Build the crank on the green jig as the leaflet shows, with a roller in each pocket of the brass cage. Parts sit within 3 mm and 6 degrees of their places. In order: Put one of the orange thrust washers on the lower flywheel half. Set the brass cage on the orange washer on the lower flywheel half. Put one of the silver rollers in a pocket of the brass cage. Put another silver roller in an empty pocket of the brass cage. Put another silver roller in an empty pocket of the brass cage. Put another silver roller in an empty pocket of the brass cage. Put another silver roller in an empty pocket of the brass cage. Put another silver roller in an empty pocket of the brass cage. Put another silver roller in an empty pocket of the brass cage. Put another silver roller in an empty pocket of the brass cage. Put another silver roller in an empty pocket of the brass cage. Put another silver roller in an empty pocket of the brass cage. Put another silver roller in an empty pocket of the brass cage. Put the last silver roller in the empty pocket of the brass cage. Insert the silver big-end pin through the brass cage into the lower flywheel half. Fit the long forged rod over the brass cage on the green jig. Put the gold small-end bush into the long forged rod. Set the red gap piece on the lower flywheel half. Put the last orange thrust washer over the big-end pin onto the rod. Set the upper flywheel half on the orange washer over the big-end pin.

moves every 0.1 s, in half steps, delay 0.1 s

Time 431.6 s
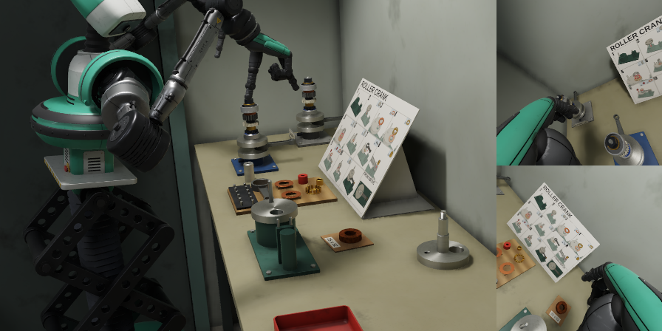C519 R509572600500600500591500542072t515488623i516605624m506544575r490540566l478539560e441581549 L485569743501600500409501458096t515512623i521394624m504394625r487393622l472396602e406556785

L450480595
L452484588
L461494571
L498500501500500500500
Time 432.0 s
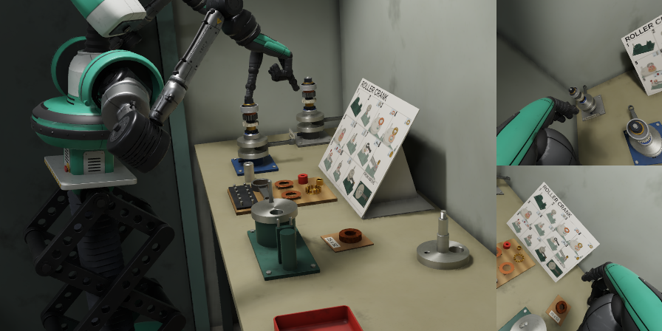C519 R510573600500600500591500542072t515488623i516605624m506544575r490540566l478539560e441581549 L479567754500600500409500458096t515512623i521394624m504394625r487393622l472396602e396558789

hold
hold
hold
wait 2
Le513520500
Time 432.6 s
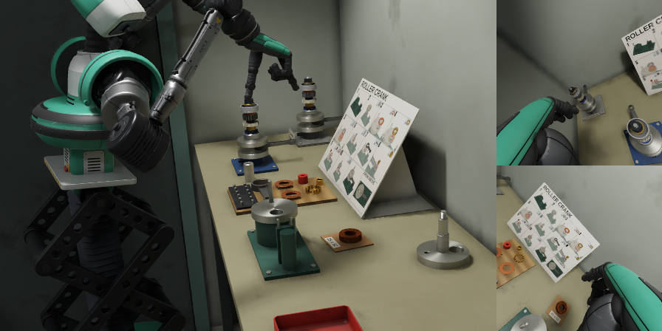C519 R509572600500600500591500542072t515488623i516605624m506544575r490540566l478539560e441581549 L478567755501600500409500458096t515512623i521394624m504394625r487393622l472396602e396559789

Le524534499
L500500503
hold
hold
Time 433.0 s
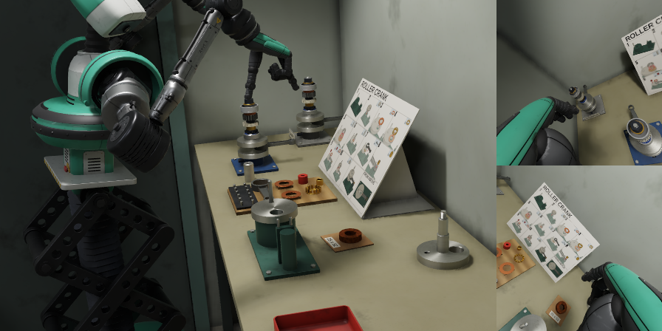C519 R510573600500600500591500542072t515488623i516605624m506544575r490540566l478539560e442581549 L479567755500600500409500458096t515512623i521394624m504394625r487393622l472396602e396559789

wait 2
L504500489
L511500479
L519502462
L524504453
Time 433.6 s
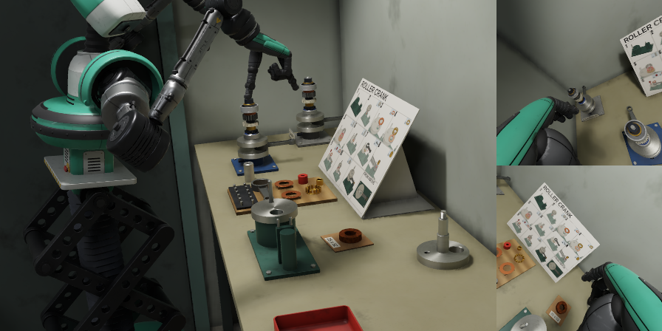C519 R509572601500600500591500542072t515488623i516605624m506544575r490540566l478539560e442581549 L480567751501600500409501458096t515512623i521394624m504394625r487393622l472396602e400558788

L525504450
L521502458
L513502472
L509502483
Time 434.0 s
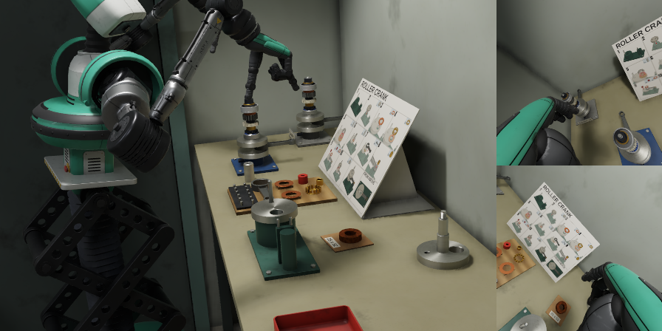C519 R510573600500600500591500542072t515488623i516605624m506544575r490540566l478539560e442581549 L485568742500600500409500458096t515512623i521394624m504394625r487393622l472396602e407557785

hold
hold
hold
B500500497
B501499487
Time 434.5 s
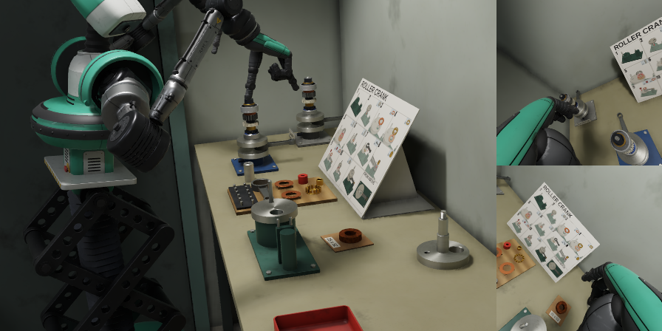C519 R510572600500600500591500542072t515488623i516605624m506544575r490540566l478539560e441581549 L486568742501600500409500458096t515512623i521394624m504394625r487393622l472396602e408557784

B502497472
B504496457
B505495445
B505494434
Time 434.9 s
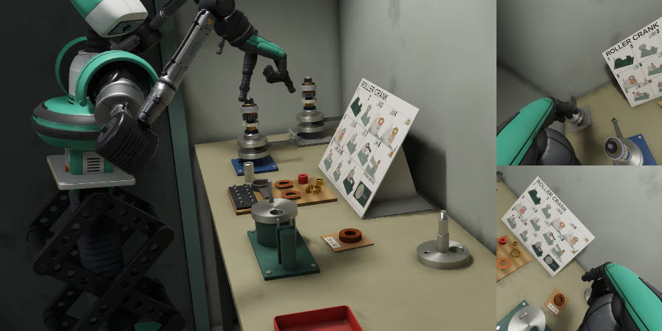C519 R505572590500600500594500534072t515488623i516605624m506544575r490540566l478539560e430581543 L493568732501600500406501466096t515512623i521394624m504394625r487393622l472396602e423557781

B505493427
B506493422
B507493421
B506493423
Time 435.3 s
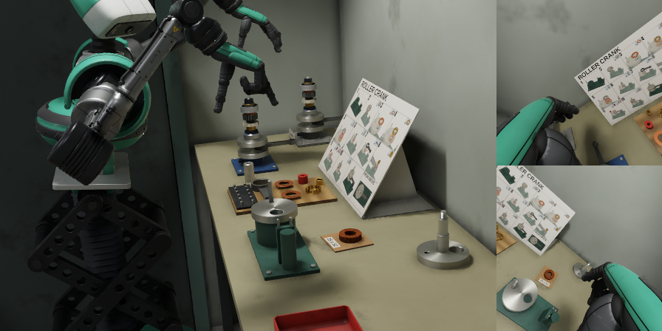C519 R490572566500600500599500514072t515488623i516605624m506544575r490540566l478539560e407581535 L508568708501600500401500486096t515512623i521394624m504394625r487393622l472396602e450557769

B505493429
B505494437
B504495448
L498498501 B503497461
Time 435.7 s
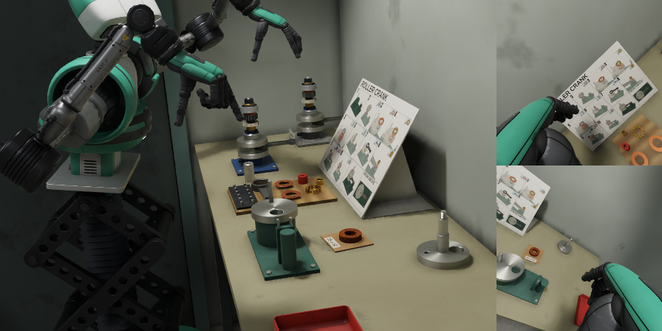C519 R472573546500600500600500495072t515488623i516605624m506544575r490540566l478539560e386581533 L517568682500600500400500505096t515512623i521394624m504394625r487393622l472396602e471557755

B502498476
hold
hold
hold
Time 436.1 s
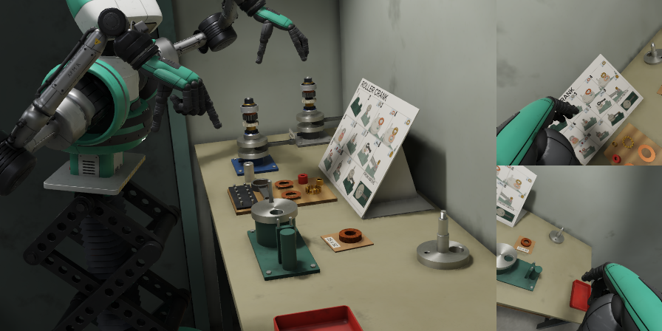C519 R466573541500600500599500489072t515488623i516605624m506544575r490540566l478539560e381581533 L519568674500600500401500511096t515512623i521394624m504394625r487393622l472396602e476557751

hold
hold
hold
R507508522500496500500t500504501i499497501 L502492519
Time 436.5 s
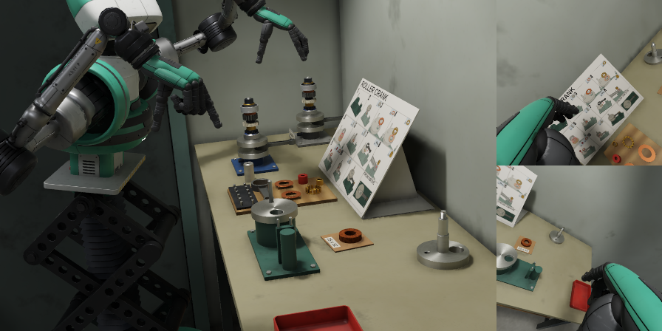C519 R466573541500600500599500489072t515488623i516605624m506544575r490540566l478539560e381581533 L519568674500600500401501511096t515512623i521394624m504394625r487393622l472396602e475557751

R516518546500492500500t500509501i499491501 L505486542
R524530573500484500500t500511501i500489501 L507482568
R529538586500476500500t500513500i500488500 L508486582
R531544595500472500500t500505501i500496501 L510490594
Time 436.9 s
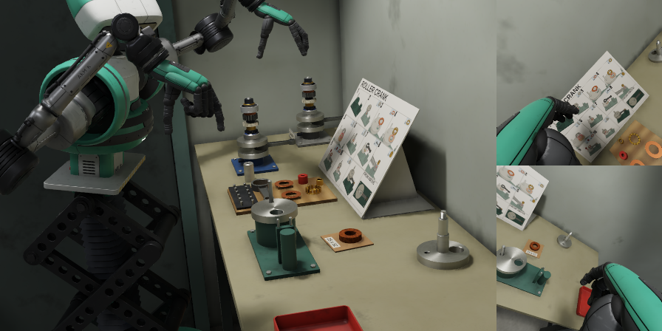C519 R471578554500600500600500499054t515499624i515594625m506544575r490540566l478539560e383581532 L520565686500600500401501511096t515512623i521394624m504394625r487393622l472396602e470558759

R531548595502470499500t500521500i501480500m500500497r500501498l501500498 L511492598
R531550595502470499500t500504500i500496500m500500499r500501500l501500500 L510494601
R533550594503470500500t501515499i501486499m500500499r500500499l500500499 L511498598e446510547
R534550595503470500500t500494499i500506499m500500501r500500501l500500501 L510504591
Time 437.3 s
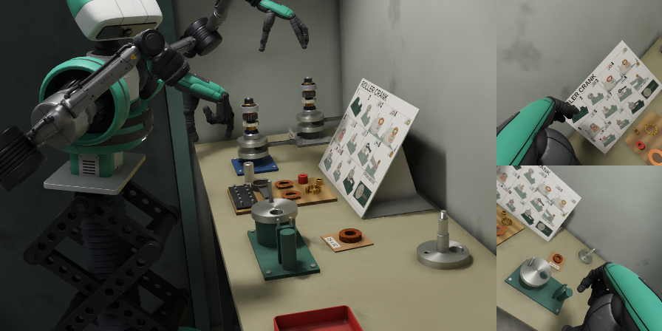C519 R478588573500600500598500520037t516511625i515583626m506544573r490540565l479539559e388578530 L522564706500600500401500511096t515512623i521394624m504394625r487393622l472396602e460562769

R534550595502470499500i500505500 L509508579
R532552597502470499500 L506514559
R533552594502470499500 L504516538
R533552594502470499500 L502512519
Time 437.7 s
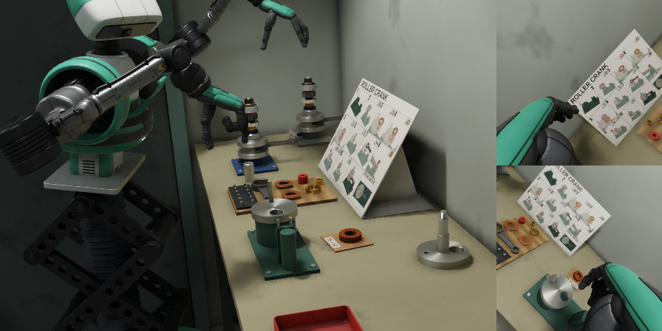C519 R484598593500600500592500540044t515507624i515587626m506544574r490540566l479539560e400570529 L524566719500600500401500511096t515512623i521394624m504394625r487393622l472396602e452564775

R533552594502470499500
R533552594502472499500e589448514
R533552594502472499500e594442523
R534550593500470497500e601442535 L500500500
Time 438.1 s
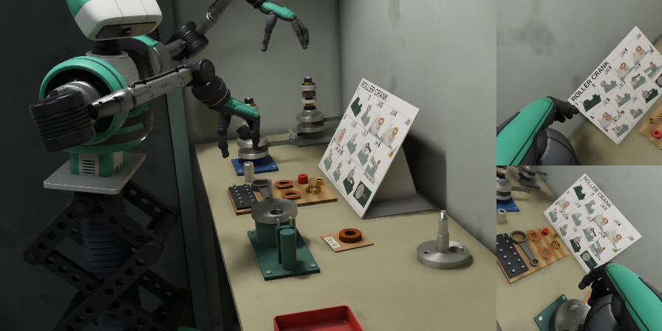C519 R491609612499600501582500558044t515506624i515587626m506544574r490540566l479539560e418560531 L524567719500600500401500511096t515512623i521394624m504394625r487393622l472396602e451564775

R534554593502470499500e603450544
R535552594503470498500e603446557
R534554593502470499500e604448571
R534552593500470497500e602464578
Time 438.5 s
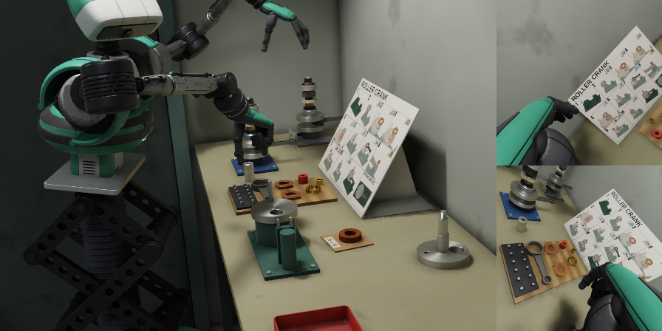C519 R498620631499600501567500574044t515506624i515587626m506544574r490540566l479539560e439549542 L524567719500600500401500511096t515512623i521394624m504394625r487393622l472396602e452565775

R535554594500472497500e597488579
R535554594503472498500 L500500500
R535554594503470498500e584542572
R530544578503474498500e564570549
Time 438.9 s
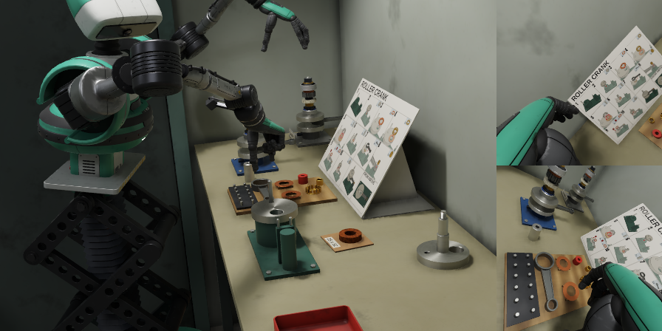C519 R504631650499600501551500586044t515506624i515587626m506544574r490540566l479539560e458550558 L524567720500600500401500511096t515512623i521394624m504394625r487393622l472396602e452565775

R519526544e533560520
hold
hold
hold
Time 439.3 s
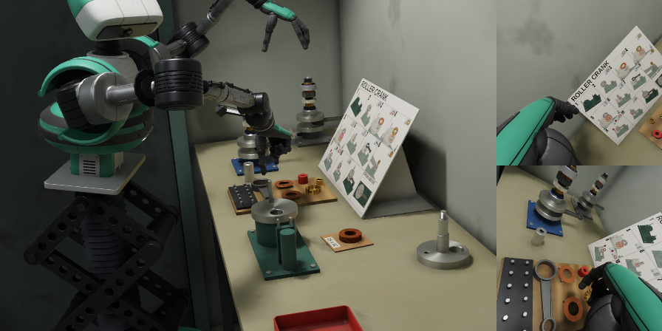C519 R507634655500600502546498589044t515506624i515587626m506544574r490540566l479539560e462558561 L524567719500600500401500511096t515512623i521394624m504394625r487393622l472396602e452565775

hold
R500500500
hold
R499494498
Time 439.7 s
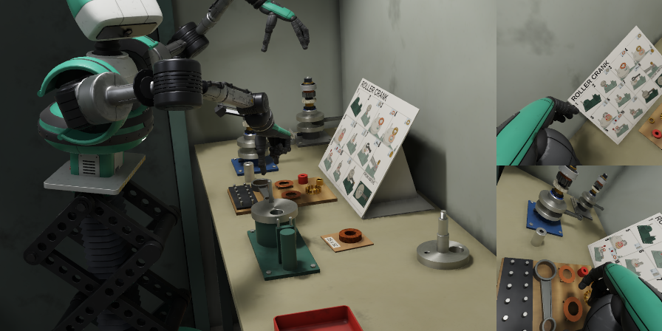C519 R507634655500600502546498589044t515506624i515587626m506544574r490540566l479539560e462558561 L524567720500600500401500511096t515512623i521394624m504394625r487393622l472396602e452565775

R497476492e492480496
R495454484e481460489
R489438460500502500500
R482430435498506501500
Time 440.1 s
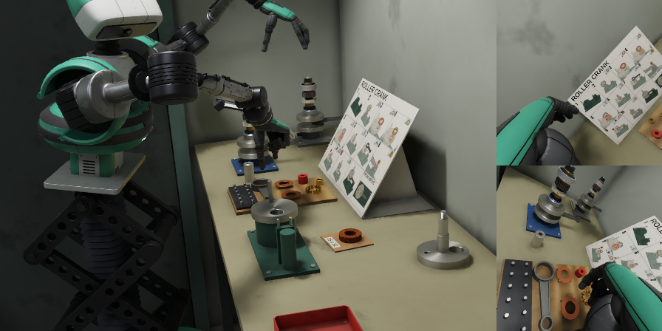C519 R506626651501600502546498589044t515506624i515587626m506544574r490540566l479539560e458552557 L524567720500600500401500511096t515512623i521394624m504394625r487393622l472396602e451564775

R476432417498508501500e428474437
R475432413498508501500e419472439
R473436410498508501500e414490438
R473436410498510501500
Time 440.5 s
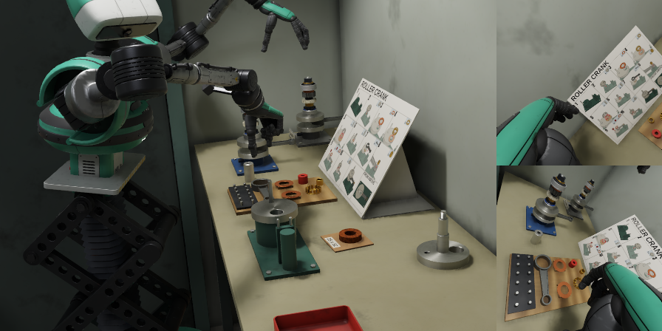C519 R501613634501600501551499586044t515506624i515587626m506544574r490540566l479539560e442548545 L524567719500600500401500511096t515512623i521394624m504394625r487393622l472396602e452565775

R473446410497508502500
R476456417497506502500
R481476434498504501500
R487492451
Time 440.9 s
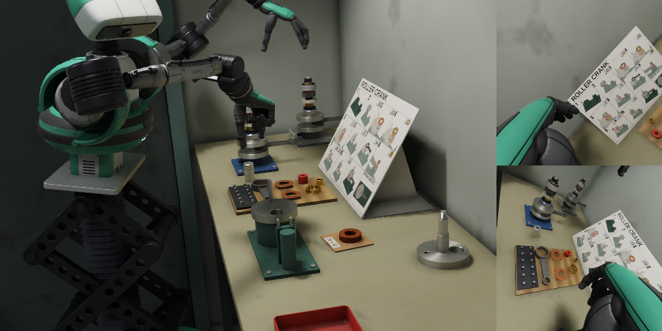C519 R496604618500600501555499583044t515506624i515587626m506544574r490540566l479539560e426552535 L524567719500600500401500511096t515512623i521394624m504394625r487393622l472396602e452565775

R495500474
hold
R500500500
hold
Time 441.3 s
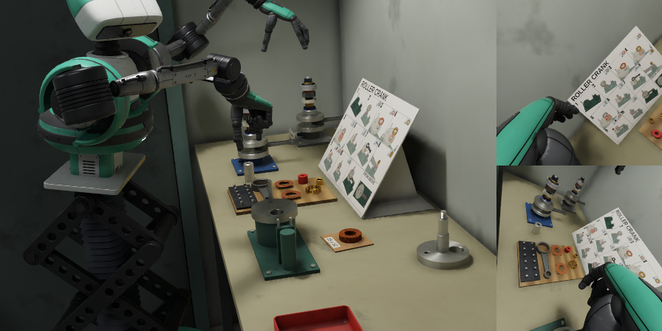C519 R495604615500600500556500583044t515506624i515587626m506544574r490540566l479539560e424554534 L524567720500600500401500511096t515512623i521394624m504394625r487393622l472396602e452565775

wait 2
R501498494500502500500
R501498489499504498500
R504498479497506500500
R503498472497508500500e484502495
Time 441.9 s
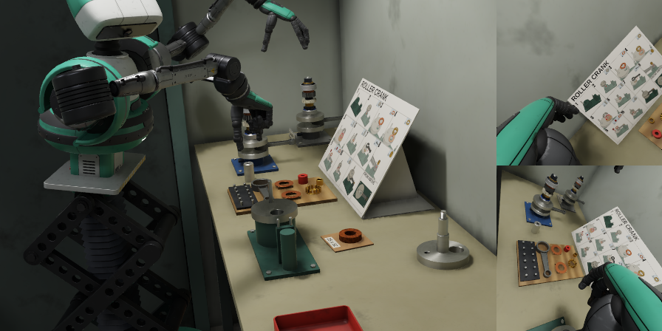C519 R495604613500600500557500582044t515506624i515587626m506544574r490540566l479539560e422554533 L524567719500600500401500511096t515512623i521394624m504394625r487393622l472396602e452565775

R504498464497510500500e478500494
R505496458499512498500e472502494
R507494451499514498500e468504492
R507496447499516498500e464510490
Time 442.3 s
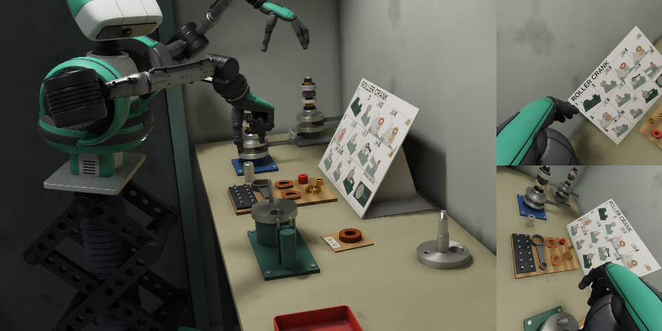C519 R496604605501600498563501578044t515506624i515587626m506544574r490540566l479539560e417555532 L524567719500600500401500511096t515512623i521394624m504394625r487393622l472396602e452565775

R504496444500516497500e460512491
R501498443502516499500e460518491
R498498446504516499500e461524492
R498500448506516501500e464528493
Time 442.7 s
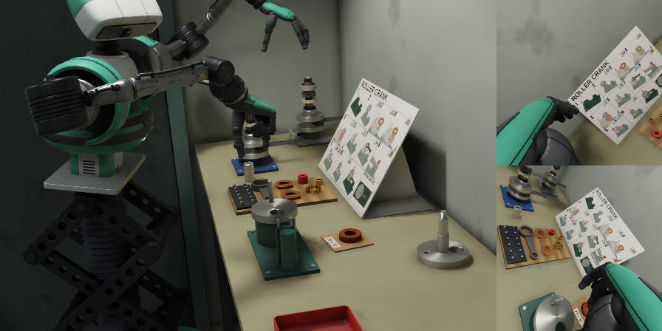C519 R497603594502600499571499570044t515506624i515587626m506544574r490540566l479539560e409559530 L524567719500600500401500511096t515512623i521394624m504394625r487393622l472396602e452565775

R498502456507516499500e467536493
R497504464507514499500e472542497
R497508474510510500500e480550498
R500510484513506500500e488552497
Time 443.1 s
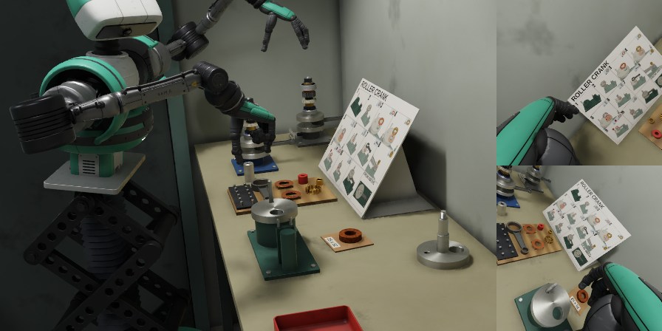C519 R496604586503600505578495562044t515506624i515587626m506544574r490540566l479539560e403568529 L524567719500600500401500511096t515512623i521394624m504394625r487393622l472396602e452565775

R502512496514504502500
R505512509514500502500
R507510525513496500500
R508508539513492500500
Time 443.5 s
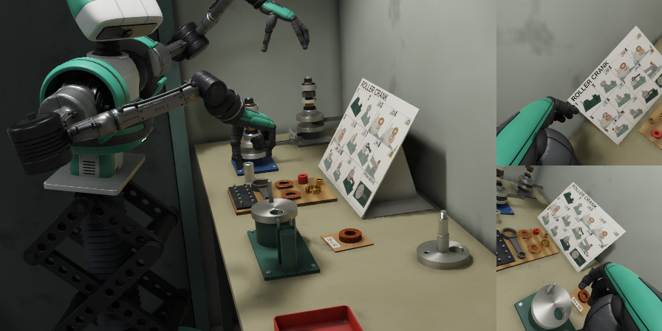C519 R497606586502599515579490560044t515506624i515587626m506544574r490540566l479539560e403570529 L524567719500600500401500511096t515512623i521394624m504394625r487393622l472396602e452565775

R509506551512488499500
R510506558510484500500
R509502567507482499500
R509498574506480498500
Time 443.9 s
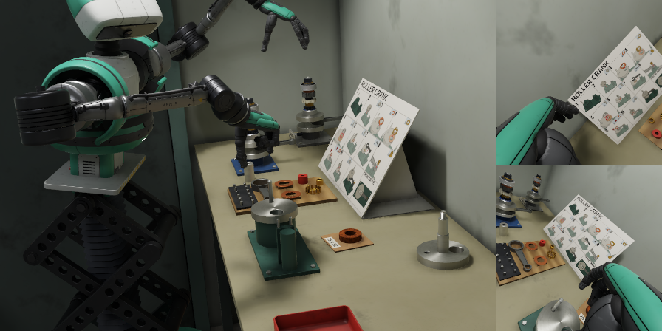C519 R499608597500598522574485566044t515506624i515587626m506544574r490540566l479539560e410555531 L524567719500600500401500511096t515512623i521394624m504394625r487393622l472396602e452565775

R506496576503478498500
R502496577499476498500
R499494577495474497500
R497494574493474495500
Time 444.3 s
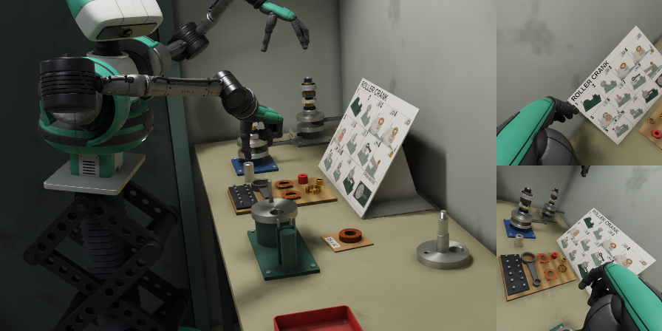C519 R500607612498598522562484577044t515506624i515587626m506544574r490540566l479539560e422546536 L524567719500600500401500511096t515512623i521394624m504394625r487393622l472396602e452565775

R495494568492476496500
R493496559489478496500
R492498552486480495500
R492500545488482497500
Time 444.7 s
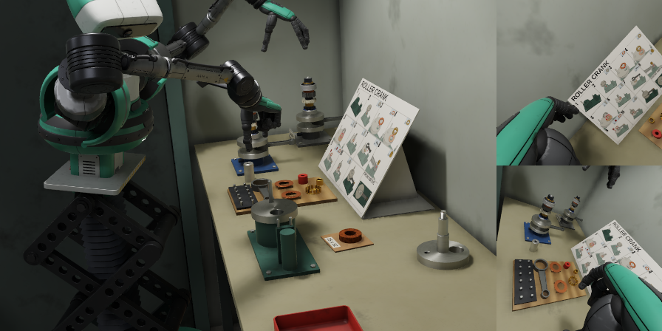C519 R499606625498599514548489587044t515506624i515587626m506544574r490540566l479539560e432539543 L524567719500600500401500511096t515512623i521394624m504394625r487393622l472396602e452565775

R492500539489486496500
R493500531489488496500
R494500525489488496500
R495500519490490497500
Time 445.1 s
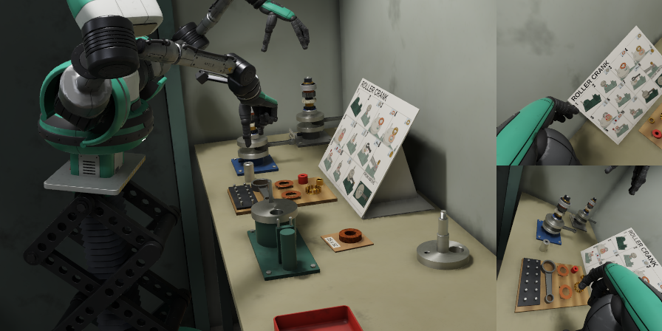C519 R498607632499600505539496592044t515506624i515587626m506544574r490540566l479539560e437534549 L524567719500600500401500511096t515512623i521394624m504394625r487393622l472396602e452565775

R495502514493494498500
R496502508494496499500
hold
hold
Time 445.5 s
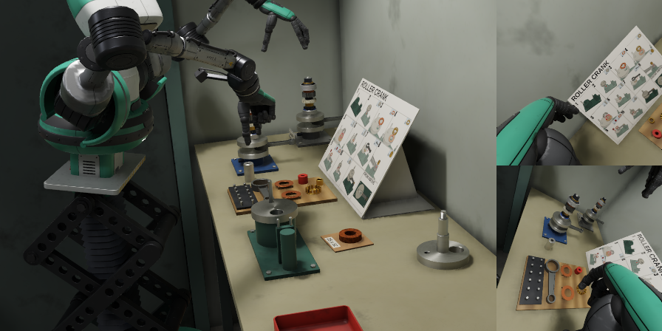C519 R497607635500600500534500594044t515506624i515587626m506544574r490540566l479539560e438532552 L524567720500600500401500511096t515512623i521394624m504394625r487393622l472396602e452565775

hold
hold
hold
R499500498
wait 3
R491492479e483514478
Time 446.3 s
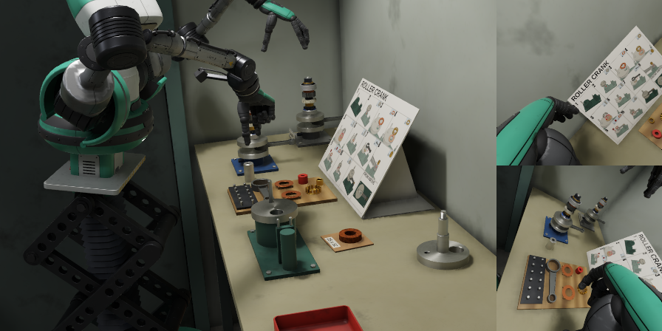C519 R497607634500600500534500594044t515506624i515587626m506544574r490540566l479539560e438532551 L524567719500600500401500511096t515512623i521394624m504394625r487393622l472396602e452565775

R482486458500502500500e463528456
R471484431
R465488416499504498500
R461490404499506498500
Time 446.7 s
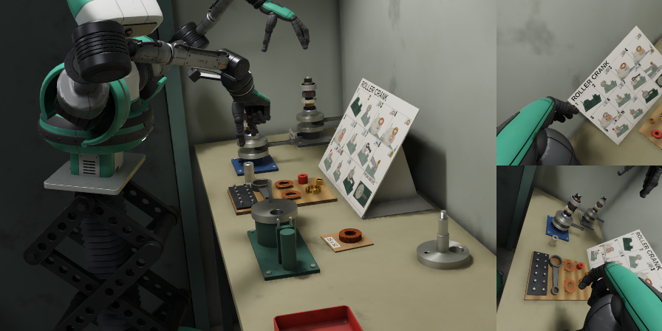C519 R492604622501600500536500593044t515506624i515587626m506544574r490540566l479539560e427539541 L524567719500600500401500511096t515512623i521394624m504394625r487393622l472396602e452565775

R459492402500506500500
R457494399498506501500
R457496399498506501500
R458498401498506501500
